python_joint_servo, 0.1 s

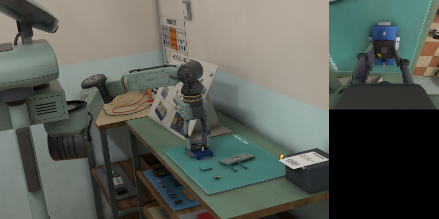R joints -71 99 78 113 -103 -98 45, 655 101 44, 0 0 -100, -100 -2 0, 50. Torso joints 571. Camera 111 -1446 638, 26 92 -27, 95 -30 -11
arm.servo_j([-1.236, 1.729, 1.355, 1.973, -1.799, -1.705, 0.785])
arm.gripper.move(0.050)
torso.move(0.571)

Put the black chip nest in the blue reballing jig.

arm.gripper.move(0.065)
